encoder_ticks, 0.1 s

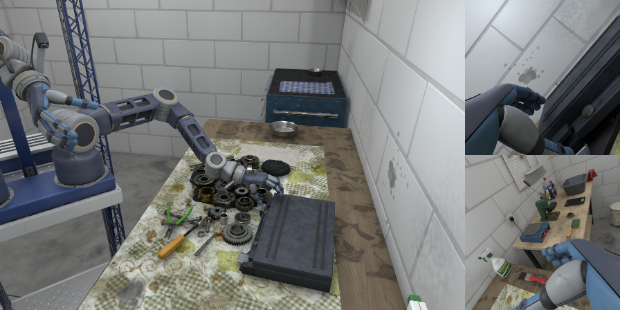R joints 15 -17 42 127 -30 6 133, 592 109 482, 50 77 -40, 75 -61 -25, 81, tips 13 -10 103, 18 89 104, 3 90 105, -11 90 102. L joints 114 90 62 108 -20 -35 -66, 526 648 64, 47 38 -80, -62 -51 -60, 71, tips 13 3 104, 18 -80 105, 3 -80 105, -10 -80 102. Torso joints 628. Camera 1244 5 717, -73 50 -46, 56 83 0
2222,1850,2531,3497,1702,2114,3557,81,13,-10,103,18,89,104,3,90,105,-11,90,102,3342,3070,2751,3276,1822,1651,1301,71,13,3,104,18,-80,105,3,-80,105,-10,-80,102,628

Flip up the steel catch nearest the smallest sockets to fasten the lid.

2222,1850,2531,3497,1702,2114,3557,81,13,-10,103,18,89,104,3,90,105,-11,90,102,3341,3054,2745,3300,1836,1638,1299,77,13,6,104,18,-85,105,3,-85,105,-10,-85,102,628
